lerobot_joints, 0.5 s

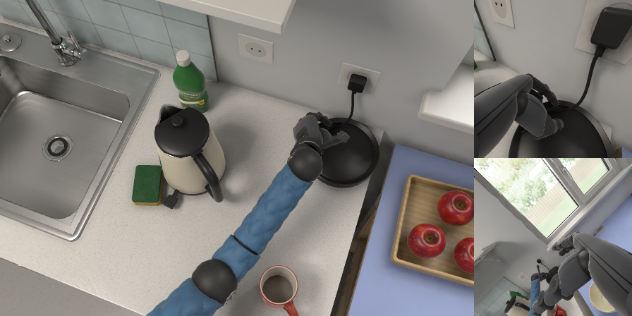R joints 74 40 -32 127 -107 57 -73, 438 -37 415, -10 98 -16, 99 10 -1, 96, tips 17 -13 122, 29 106 124, 6 107 125, -18 107 121. L joints 59 20 17 51 -22 -63 86, 713 595 47, 66 -3 -75, 8 -99 11, 15, tips 16 -25 123, 25 -69 125, 6 -43 75, -13 -40 67. Torso joints 356. Camera 348 194 1114, 12 38 -92, 91 -41 -5
{"right_j1.pos": 74.1, "right_j2.pos": 40.1, "right_j3.pos": -32.3, "right_j4.pos": 127.5, "right_j5.pos": -106.7, "right_j6.pos": 56.8, "right_j7.pos": -72.8, "right_grip.pos": 100, "right_thumb_x.pos": 16.8, "right_thumb_y.pos": -12.7, "right_thumb_z.pos": 121.9, "right_index_x.pos": 29.1, "right_index_y.pos": 105.9, "right_index_z.pos": 123.5, "right_middle_x.pos": 5.6, "right_middle_y.pos": 107.0, "right_middle_z.pos": 124.6, "right_ring_x.pos": -18.0, "right_ring_y.pos": 106.8, "right_ring_z.pos": 121.1, "left_j1.pos": 59.2, "left_j2.pos": 19.5, "left_j3.pos": 16.9, "left_j4.pos": 51.2, "left_j5.pos": -22.5, "left_j6.pos": -63.0, "left_j7.pos": 85.9, "left_grip.pos": 15, "left_thumb_x.pos": 16.2, "left_thumb_y.pos": -24.9, "left_thumb_z.pos": 123.4, "left_index_x.pos": 25.5, "left_index_y.pos": -68.6, "left_index_z.pos": 125.5, "left_middle_x.pos": 5.6, "left_middle_y.pos": -43.4, "left_middle_z.pos": 74.9, "left_ring_x.pos": -13.1, "left_ring_y.pos": -40.4, "left_ring_z.pos": 66.5, "t1.pos": 356.0}

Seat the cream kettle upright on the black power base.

{"right_j1.pos": 74.1, "right_j2.pos": 40.1, "right_j3.pos": -32.3, "right_j4.pos": 127.5, "right_j5.pos": -106.7, "right_j6.pos": 56.8, "right_j7.pos": -72.8, "right_grip.pos": 100, "right_thumb_x.pos": 16.8, "right_thumb_y.pos": -12.7, "right_thumb_z.pos": 121.9, "right_index_x.pos": 29.1, "right_index_y.pos": 105.9, "right_index_z.pos": 123.5, "right_middle_x.pos": 5.6, "right_middle_y.pos": 107.0, "right_middle_z.pos": 124.6, "right_ring_x.pos": -18.0, "right_ring_y.pos": 106.8, "right_ring_z.pos": 121.1, "left_j1.pos": 62.0, "left_j2.pos": 20.1, "left_j3.pos": 14.6, "left_j4.pos": 40.6, "left_j5.pos": -22.4, "left_j6.pos": -46.6, "left_j7.pos": 86.9, "left_grip.pos": 16, "left_thumb_x.pos": 16.5, "left_thumb_y.pos": -24.1, "left_thumb_z.pos": 123.2, "left_index_x.pos": 25.5, "left_index_y.pos": -68.6, "left_index_z.pos": 124.5, "left_middle_x.pos": 5.6, "left_middle_y.pos": -43.5, "left_middle_z.pos": 74.2, "left_ring_x.pos": -13.2, "left_ring_y.pos": -40.5, "left_ring_z.pos": 67.1, "t1.pos": 356.0}
